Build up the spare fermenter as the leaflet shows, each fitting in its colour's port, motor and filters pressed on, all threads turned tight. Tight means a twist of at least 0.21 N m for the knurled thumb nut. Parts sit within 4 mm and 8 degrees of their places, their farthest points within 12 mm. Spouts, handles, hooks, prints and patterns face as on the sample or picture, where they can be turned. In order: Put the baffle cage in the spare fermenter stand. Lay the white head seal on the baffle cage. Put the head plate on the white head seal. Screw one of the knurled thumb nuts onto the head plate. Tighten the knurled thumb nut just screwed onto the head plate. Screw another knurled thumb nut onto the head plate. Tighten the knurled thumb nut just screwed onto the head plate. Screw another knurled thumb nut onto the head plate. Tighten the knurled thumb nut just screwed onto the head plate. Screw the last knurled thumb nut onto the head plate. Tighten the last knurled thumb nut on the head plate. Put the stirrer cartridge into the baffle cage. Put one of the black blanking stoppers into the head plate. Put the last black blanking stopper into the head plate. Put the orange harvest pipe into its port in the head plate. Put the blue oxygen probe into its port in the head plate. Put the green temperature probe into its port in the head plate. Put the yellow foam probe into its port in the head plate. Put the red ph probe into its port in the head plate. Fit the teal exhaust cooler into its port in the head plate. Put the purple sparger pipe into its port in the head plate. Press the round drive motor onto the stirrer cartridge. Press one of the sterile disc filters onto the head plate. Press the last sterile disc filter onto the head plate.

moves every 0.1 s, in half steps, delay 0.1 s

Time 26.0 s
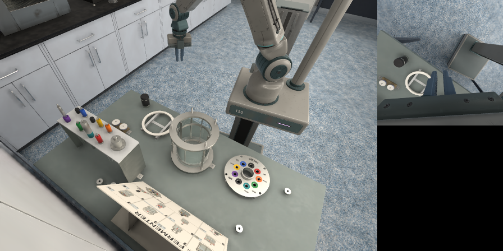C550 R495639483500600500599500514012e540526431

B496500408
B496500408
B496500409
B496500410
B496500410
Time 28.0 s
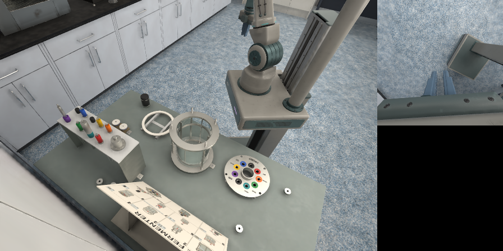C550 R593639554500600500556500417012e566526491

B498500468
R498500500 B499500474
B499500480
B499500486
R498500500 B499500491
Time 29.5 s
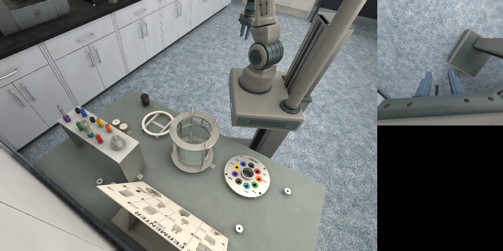C550 R588643551500600500550500413034e567525491

R389518470500492500500
R391520468500492502500
R391520464500492502500
R394522460500492500500
R394520456500490500500
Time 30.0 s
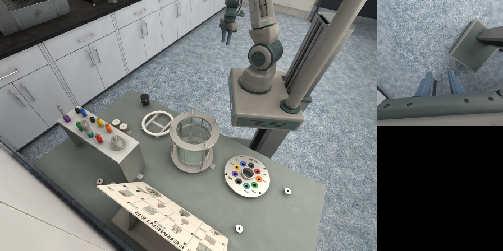C550 R560648543500600500556500417034e557525484

R395522452500490502500
R397522451500492502500
R399522447500492500500
R399522445500490500500
R402522441500490502500
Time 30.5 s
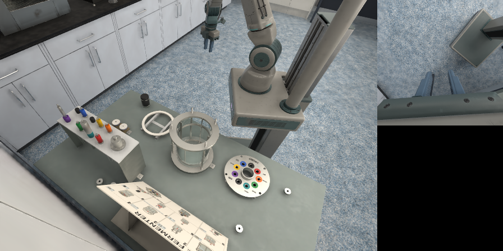C550 R533654530500600500562500422034e546527476

R404522439500492502500
R406520436500492500500
R407520432500490500500
R409522430500490502500
R413522428500492502500
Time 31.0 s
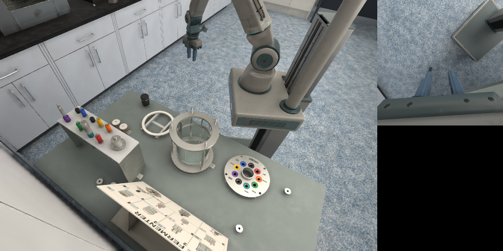C550 R508659514500600500569500427034e535531467

R416522424500492500500
R416520421500492500500
R418520419500492500500
R422520419500492502500
R423520415500490502500
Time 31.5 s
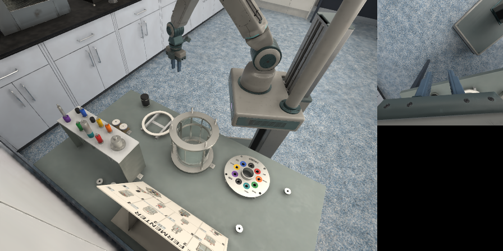C550 R486665494500600500574500433034e524536456

R425518413500492500500
R429518412500492500500
R431518410500492500500
R433520408498492502500
R436522407500492502500
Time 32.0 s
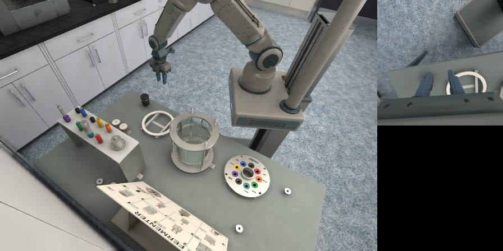C550 R467670471500600501579500438034e516544442

R440524405500492500500
R446536406500494500500
R449550410500494502500
R456564419500494502500
R465570432
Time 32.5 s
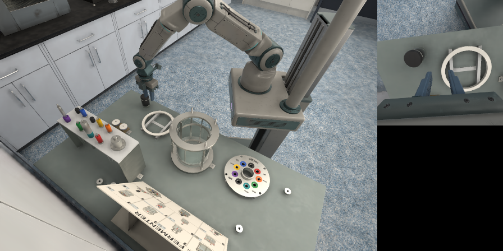C550 R452680447500600501583501444034e510555428

R480568458498498500500
R492558483498498500500
R498534498
hold
hold
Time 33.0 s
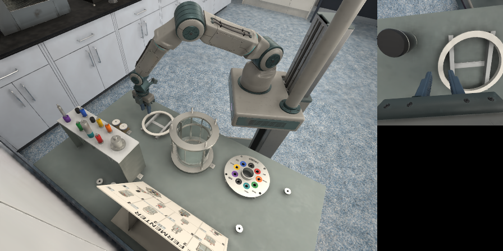C550 R448693439500600500584500445034e503568423

R500498502
R500502502
R498522496
R497542490
R497552494
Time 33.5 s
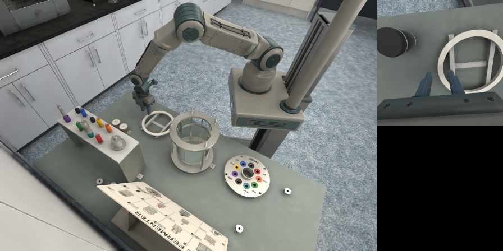C550 R448696439500600500584500445034e503569423

R498546498
R502528500
R502510500
hold
hold
R500500500500500500466
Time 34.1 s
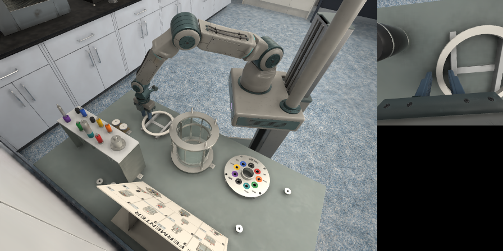C550 R448704438500600500584500445034e500576423

hold
hold
hold
R500496500
R500474500
R500446498
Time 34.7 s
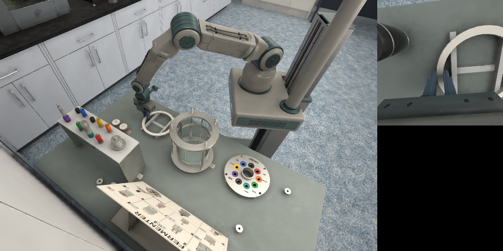C550 R448704438500600500584500445014e500576423

R505418494500498500500
R509402489500496500500
R514398479500492498500
R519398472500490498500
R524402466500488500500
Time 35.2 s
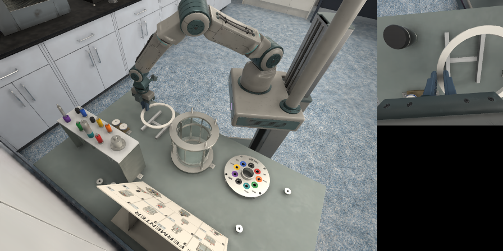C550 R450683436499600500585501447014e508561421

R526402465500486500500
R528402463500486498500
R526404461500486498500
R531410455500484500500
R538416448500482500500
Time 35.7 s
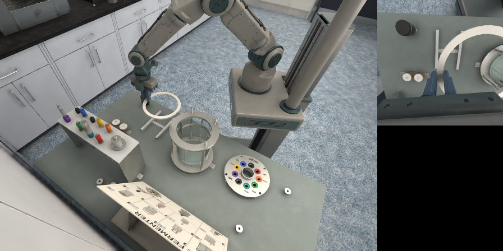C550 R456658426499600500591501458014e523543417

R545428436500478498500
R550442427500474498500
R555462419500470498500
R559478416500470500500
R560492412500470500500
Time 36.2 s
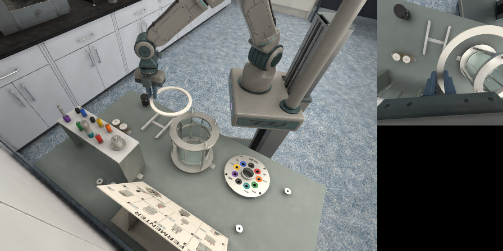C550 R468641409499600500598501479014e540531415

R560498410500468498500
R562500412500468498500
R562500412498468498500
R560502414498470498500
R555508421500472498500
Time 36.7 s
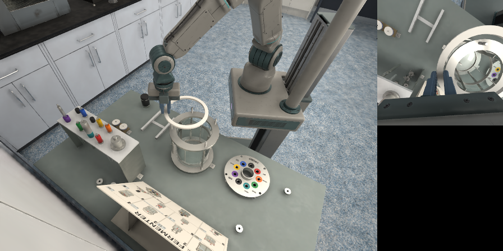C550 R484640386499600500600501507014e550528410

R536524448500482500500
R519534476500490500500
R505526494
hold
hold
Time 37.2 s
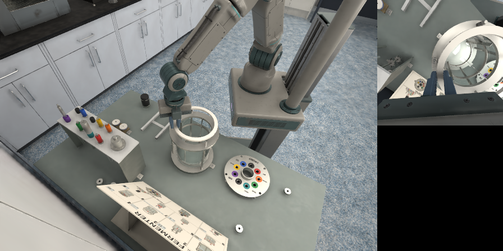C550 R492646374499600501598500522014e551530405

hold
hold
hold
R500502504
R499506506
R500510504500500500500
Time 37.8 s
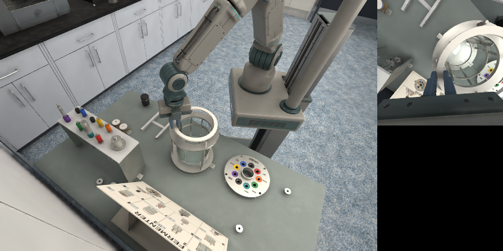C550 R492646375499600500598500522014e551530405

R500510502
R500508502
R500508502
R500510500
R500510500
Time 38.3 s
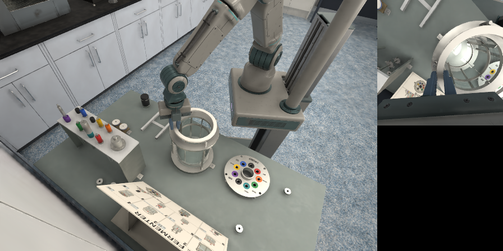C550 R492649375499600500598501522014e550531404

R500510500
R500510502500502500500
R500510502
R500510500
R500510500
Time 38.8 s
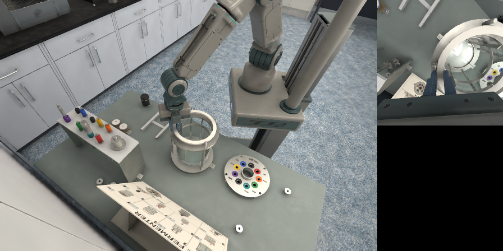C550 R492652375499600500598501521014e549532403

R500510500
R502508500
R502510500
R500510502
R500510502
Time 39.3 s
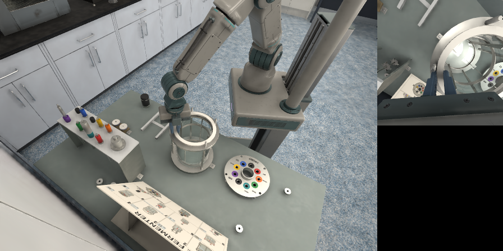C550 R492655375499600500598501521014e548533402

R500510500
R502508500
R500506500
R500500500500500500500
hold
hold
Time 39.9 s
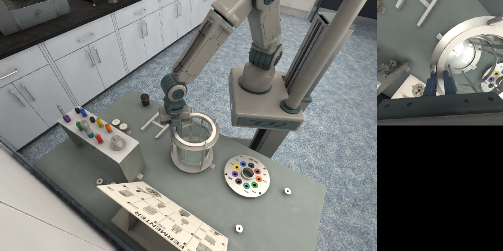C550 R492656375500600500598500521014e547534401

hold
hold
hold
R500500500500500502511
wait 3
R500494502
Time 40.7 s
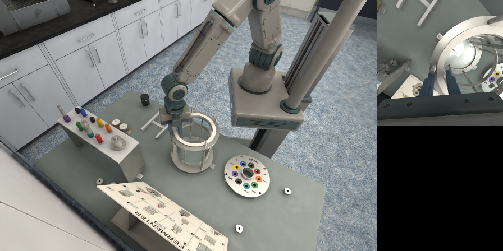C550 R492656375499600500598501521025e547534401

R500472502
R502446500500498500500
R504420500500496500500
R510412503500492500540
R523434507502480500540
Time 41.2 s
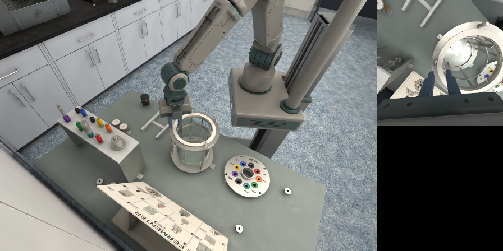C550 R492644375499600500597501523025e551529405

R535468508502470498540
R541500508500466498521
R541514508500464498500
R541520510500464500500
R541520508500466500500
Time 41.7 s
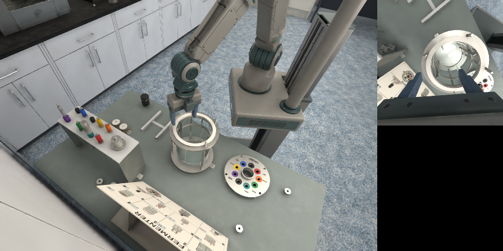C550 R502639377499600500587500549079e558524412

R539518510500466498500
R537516510500468498500
R529514507500474500500
R524510505500482500500
hold
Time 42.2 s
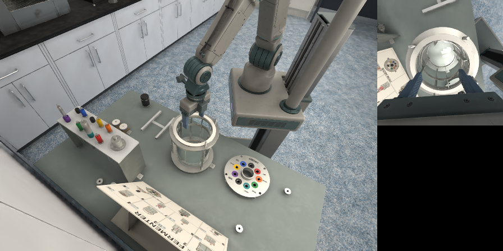C550 R511644379500600500570500571079e560522415

R504502502
hold
R500500500
R504500496
R525500489500498500500
R551500477
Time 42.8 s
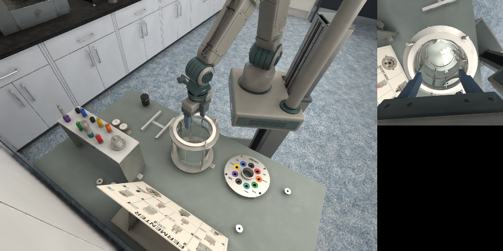C550 R512644380500600500569500572079e560522415

R574502466500500500500
R589508461
R593522460
R591538460
R585552461
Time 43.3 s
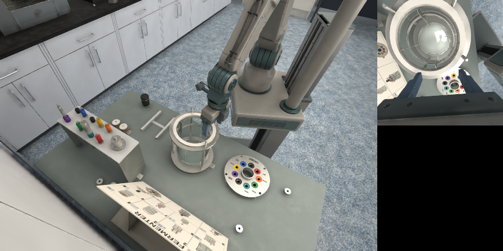C550 R531646371500600500569500573079e568520414

R578560464
R576566468
R574570468
R572572468
R572572468
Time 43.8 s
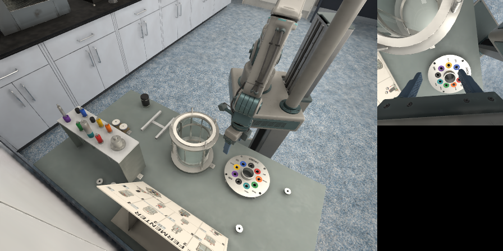C550 R551662362499600501569500573079e572527399

R574570468
R572570468
R566572471
R553572478
R532564487
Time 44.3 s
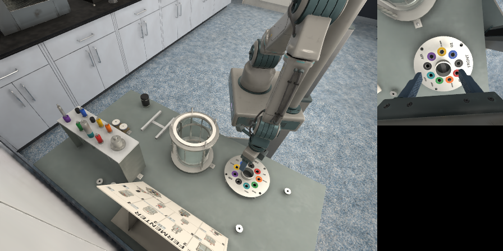C550 R569681354499600501569500573079e579539381

R513550495
R502526500
hold
hold
hold
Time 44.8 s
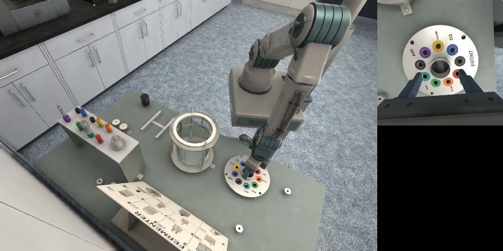C550 R574692352499600500569500573079e580548373

R500504500
R498524502
R498544502500500498500
R498550502
R498544502
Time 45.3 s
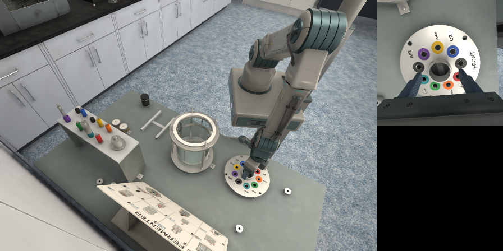C550 R573696352500600501569500573079e579552370

R500526502
hold
R500500498
hold
R500500500500500500460
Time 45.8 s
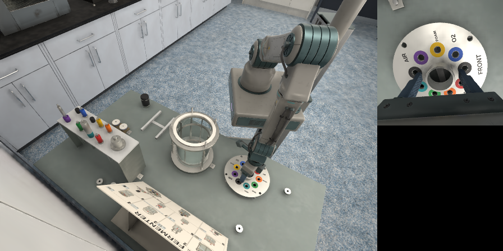C550 R573702352500600501569500573079e577557367

R500500500500500500460
R500500500500500500460
R500500500500500500490
R500494500500500500490
R500472500500500500490
R498440500
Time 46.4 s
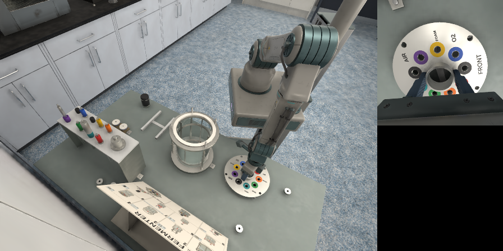C550 R573702352500600501569499573057e577557367

R496404502
R491378507
R483372508
R477378510
R472384513
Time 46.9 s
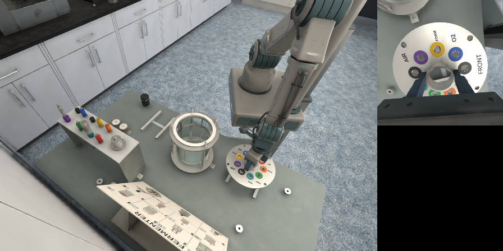C550 R571677353500600501569499573057e581539381

R468384513
R468382515
R464386516
R451396521
R435412527
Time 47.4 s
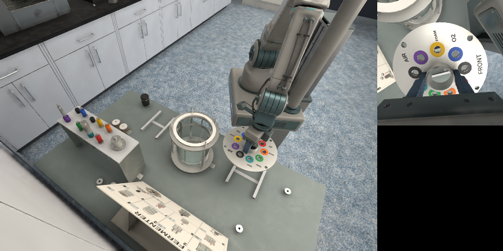C550 R563650357501600501569499573057e582522404

R416438535
R403464542
R396482547
R394486547
R396486547
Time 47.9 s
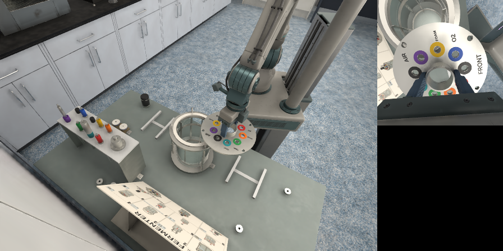C550 R540640367501600501568499573057e576518416

R396488547
R401490546
R407494542
R434506529
R466522516
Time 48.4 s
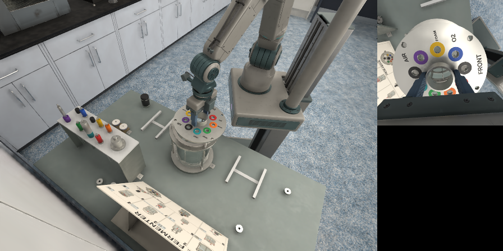C550 R514640379501600500569499573057e566520416

R491518505500500502500
hold
hold
R502488502
hold
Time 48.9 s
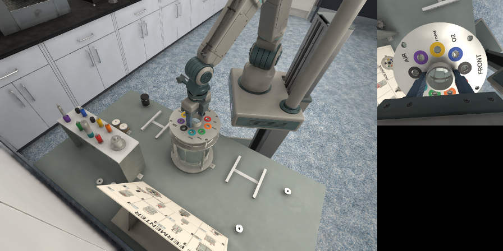C550 R512644380500600500569500573057e562522413

hold
R502494502
R502498500
R502502500
R502502500
R502502502
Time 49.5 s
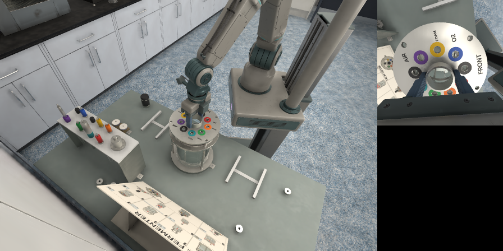C550 R512645380500600500569500573057e562522413

R500500502
R500502500
R500502500
R502502502
R502502502
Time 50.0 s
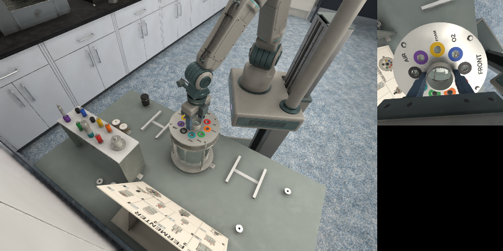C550 R512648380500600500569500573057e560523411

R502502500
R500502500
R500500500
R502502502
R502502502
